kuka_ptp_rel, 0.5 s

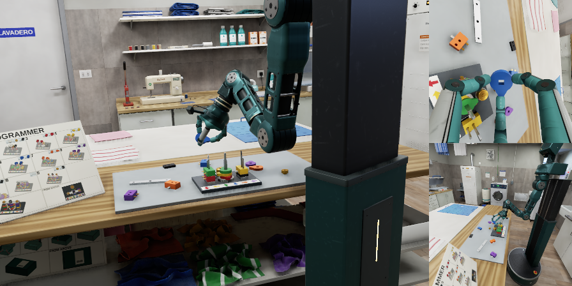R joints 12 6 124 38 -112 54, 497 -9 176, 68 -3 -73, 38 -85 38, 44, tips 0 -29 152, 28 16 152, -26 15 152. Torso joints 776. Base. Camera -599 735 473, 79 -57 -23, -59 -80 -5

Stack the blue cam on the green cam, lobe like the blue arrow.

PTP_REL {A1 4.32, A2 2.59, A3 0.59, A4 6.89, A5 3.30, A6 50.73}
GRIP(29.1)
